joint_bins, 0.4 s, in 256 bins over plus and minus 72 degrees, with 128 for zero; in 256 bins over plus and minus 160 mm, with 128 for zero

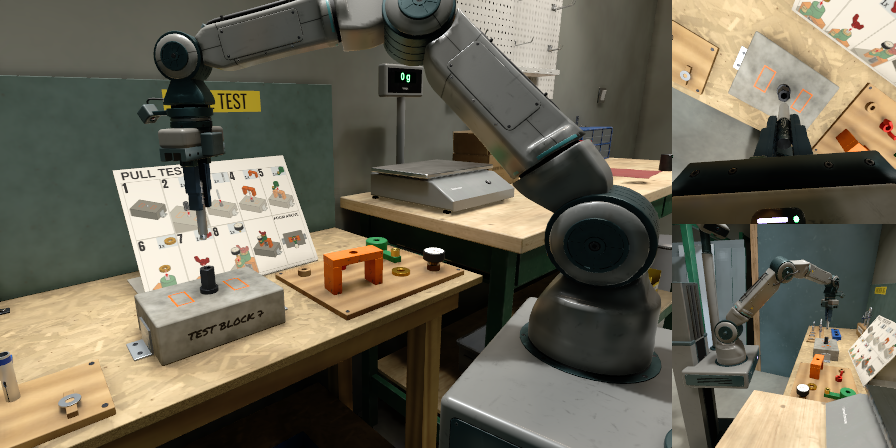R joints -2 38 37 71 -23 78 -166, 605 230 221, 1 -1 -100, 40 -92 1, 15. Torso joints 463. Base. Camera -7 603 355, 62 -74 -25, -77 -64 -2

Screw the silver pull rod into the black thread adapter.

129 129 127 133 127 122 129 2 128 128 128 128
